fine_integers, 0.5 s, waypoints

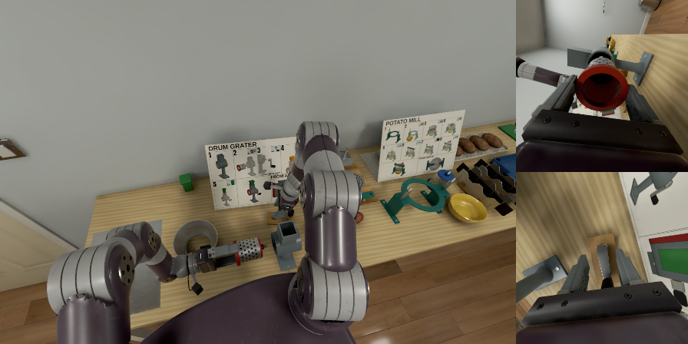R 435 -295 77, 10 24 -97, 91 -42 -1, 48. L 305 -70 147, -16 -99 0, -1 0 -100, 83. Base. Camera 14 -31 934, 58 -24 -78, -38 -92 0
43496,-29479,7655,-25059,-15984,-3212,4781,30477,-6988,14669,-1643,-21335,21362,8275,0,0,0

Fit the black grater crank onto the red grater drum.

43894,-28418,3082,-25188,-15913,-3309,4781,30490,-6992,14682,-1646,-21313,21379,7274,-14,-3,0
